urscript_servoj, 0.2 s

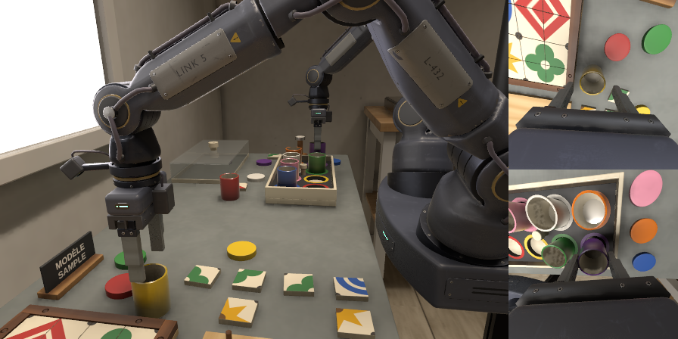R joints 37 10 -1 111 -13 52 -32, 322 -423 100, 0 12 -99, 3 -99 -12, 53. L joints 5 42 -6 72 -17 63 4, 568 313 93, 0 0 -100, 11 -99 0, 74. Torso joints 458. Base. Camera 320 740 366, 18 -94 -29, -98 -18 -3
servoj([0.6504, 0.1788, -0.0111, 1.9291, -0.2257, 0.9006, -0.5593]) # right
rq_move(131) # right
servoj([0.0838, 0.7377, -0.1086, 1.2631, -0.3053, 1.1001, 0.0762]) # left
rq_move(83) # left
set_torso([0.458])
set_base([0.000, 0.000, 0.0000])

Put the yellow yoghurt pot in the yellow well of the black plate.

servoj([0.6557, 0.2003, -0.0156, 1.9359, -0.2277, 0.8716, -0.5625]) # right
rq_move(138) # right
servoj([0.0890, 0.7541, -0.1097, 1.2661, -0.3059, 1.0800, 0.0772]) # left
